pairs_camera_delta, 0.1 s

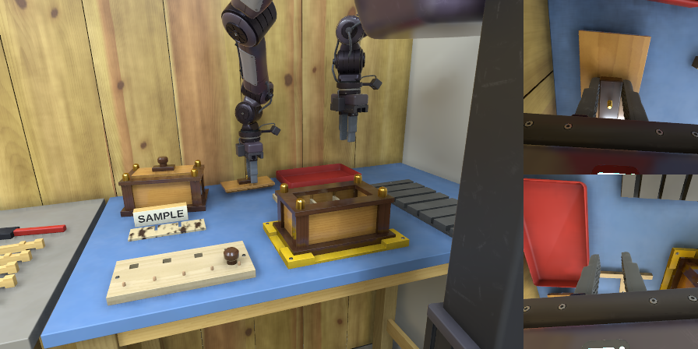R 248 -109 950, 4 96 29, 39 25 -89, 27. L -30 10 1052, 4 96 29, 31 27 -91, 27. Base. Camera 351, -4 -96 -29

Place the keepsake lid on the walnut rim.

R: position x=+0 y=+0 z=+0 | L: position x=+7 y=-14 z=-22 rotation rx=-0.6 ry=+0.1 rz=+0.0 grip=-27 | base forward=+0 left=+0 turn_left=+0.0
